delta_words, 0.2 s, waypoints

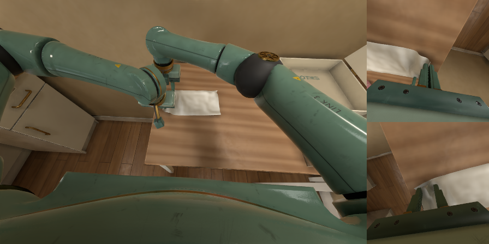R -67 434 377, 1 100 -1, 100 -1 -6, 30. L -82 415 279, 2 94 35, -100 0 6, 3. Base. Head 3 64. Camera 460, 0 90 44, 100 0 0

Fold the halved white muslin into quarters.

R left 4 up 2 tipaway 1 open 1 L away 1 tipnear 1 close 1 B500500500
